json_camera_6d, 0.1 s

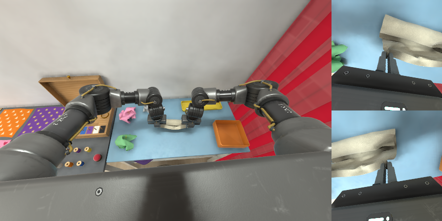R 151 105 755, -1 51 86, 100 2 0, 7. L -53 103 756, -1 51 86, 100 2 0, 7. Base. Head -5 57. Camera 789, 0 -54 -84
{"right": {"position": [0.151, 0.105, 0.755], "rotation": [0.020, -0.862, 0.506, 1.000, 0.023, -0.001], "gripper": 0.007}, "left": {"position": [-0.053, 0.103, 0.756], "rotation": [0.016, -0.862, 0.507, 1.000, 0.016, -0.004], "gripper": 0.007}, "base": [0.000, 0.000, 0.000], "head": [-0.086, 0.995]}

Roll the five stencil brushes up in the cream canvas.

{"right": {"position": [0.149, 0.080, 0.764], "rotation": [0.029, -0.870, 0.491, 1.000, 0.031, -0.005], "gripper": 0.006}, "left": {"position": [-0.055, 0.078, 0.766], "rotation": [0.025, -0.870, 0.492, 1.000, 0.024, -0.008], "gripper": 0.006}, "base": [0.000, 0.000, 0.000], "head": [-0.083, 0.996]}
